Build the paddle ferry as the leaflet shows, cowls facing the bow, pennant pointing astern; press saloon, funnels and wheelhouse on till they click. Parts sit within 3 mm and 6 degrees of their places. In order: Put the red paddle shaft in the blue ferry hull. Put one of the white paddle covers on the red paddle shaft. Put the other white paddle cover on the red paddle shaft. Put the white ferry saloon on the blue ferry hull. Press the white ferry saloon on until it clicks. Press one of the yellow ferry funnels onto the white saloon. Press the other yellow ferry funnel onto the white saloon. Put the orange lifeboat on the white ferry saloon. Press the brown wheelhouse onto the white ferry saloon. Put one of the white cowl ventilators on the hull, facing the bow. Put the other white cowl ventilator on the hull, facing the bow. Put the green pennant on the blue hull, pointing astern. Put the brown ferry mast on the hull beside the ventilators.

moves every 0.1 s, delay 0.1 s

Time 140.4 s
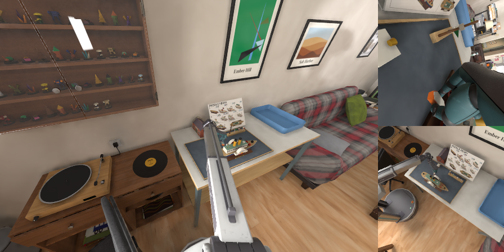C536 R567683443525588460584500554000t515535622i516564622m507532575r492528568l483530560e532634419

R502458487500482500500m500500498r500500497l501500499
R502461486500482500500
R502468487500482500500
R502476488500481500500
R502486489500482500500
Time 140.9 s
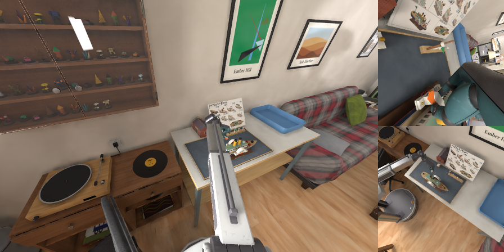C536 R568663437537588471562500578000t515535622i516564622m507532573r492528567l483530558e535618401

R502493491500485500500
R501498492500485500500
R501500491500484500500
R502500489500482500500
R502500489500481500500
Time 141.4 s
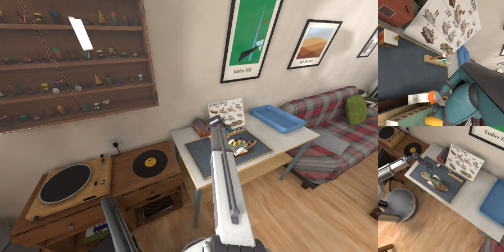C536 R570660432544588483536500593000t515535622i516564622m507532573r492528567l483530558e539617387

R502500490500481500500
R502501490500482501500
R502502489500482501500
R502503488500481500500
R503505488500481500500
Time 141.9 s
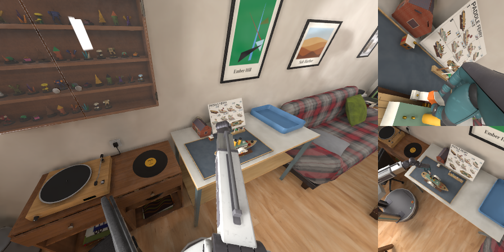C536 R571660426547588499501500600000t515535622i516564622m507532573r492528567l483530558e547617373

R504507487500481501500
R503508486500482501500
R503509485500482500500
R503511488500485500500
R502515493500491500500
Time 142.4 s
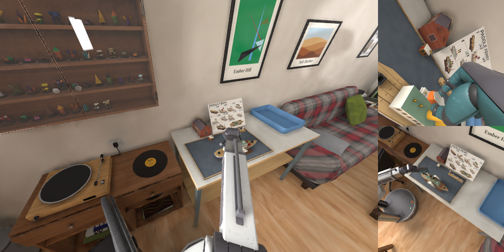C536 R572664419545588515468500595000t515535622i516564622m507532573r492528566l483530558e556621362

R501514498
R500508500499499500500
hold
hold
hold
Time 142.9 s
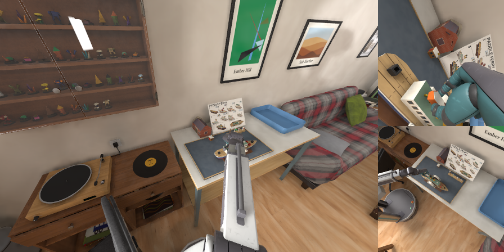C536 R573669418544588517462500593000t515535622i516564622m507532573r492528566l483530558e557624361

R499500502499501500500
R499502504498502500500
R499504504
R499505502499501500500
R499506501
R500506501
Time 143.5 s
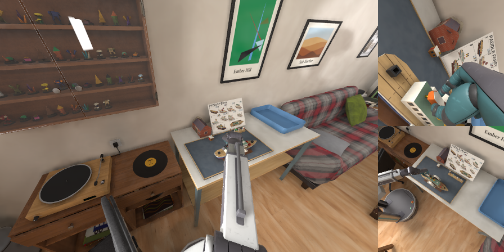C536 R572670419544588515465502593000t515535622i516564622m507532573r492528566l483530558e556625363

R500506501
R500506500
R499505501
hold
hold
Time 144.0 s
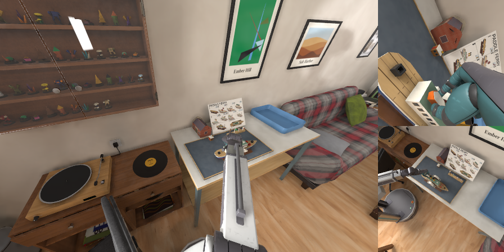C536 R572673419544588515465502593000t515535622i516563622m507532573r492528566l483530558e556627363

R500501501t501507498i500496499
Rt500502499i500499500r500500499
Rt500499500i500501500r500501500
Rr499500500
Rt500499500i500501500r499500500
Rt500499500i500501500r500500499
Rt500497500i499503500r500500499
Rt501493500i500505501m500501503r500500503l500500502
Rt501494499i500504500m500502508l499500506
Ri500501500m500501506l499500505
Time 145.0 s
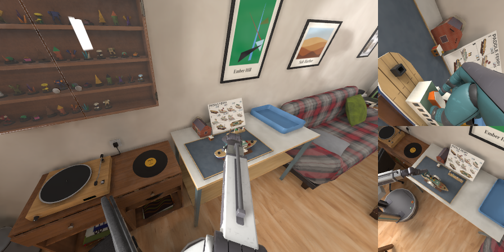C536 R572673419544588515465502593008t515528622i515569623m507533576r492529569l483530561e557627363

Rt500499500r500501503l499502508
Rm500501503r500501503
Rr499501503l500501505
Rm500501503r499501503l501501504
Rm500501503r499501503l501501502
Rm500501503r500501503l501501502
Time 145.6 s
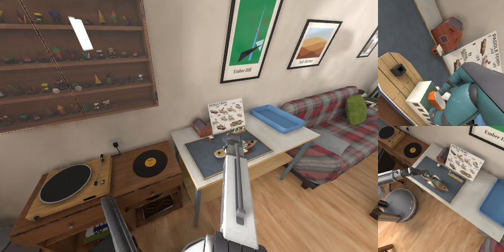C536 R572673419544588515465502593010t515527622i515568623m507535584r491531577l482532570e557627363

Rm499501503
Rm499501503
hold
hold
R499501501
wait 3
R495490499
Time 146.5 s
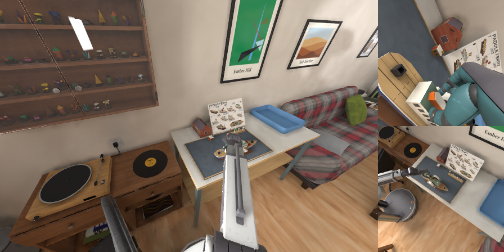C536 R572673419544588515465502593011t515527622i515568623m506536586r492531578l482532570e556627363

R490481499t500499500i500501500
R483481505501499499500
R477487515501498498500t500498500i500502500
R472498528502498496500i500502500
R471508537502498495500
